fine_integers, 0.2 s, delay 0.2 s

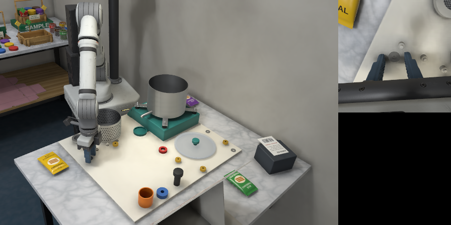R 522 -191 24, 0 0 -100, -74 67 0, 36. Base. Camera 1457 -464 872, -70 46 -55, 50 86 9
52167,-19144,2400,12742,-28712,-10,3643,0,0,0

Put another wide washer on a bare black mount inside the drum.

52177,-19143,2378,12617,-28767,-15,1544,1,0,0
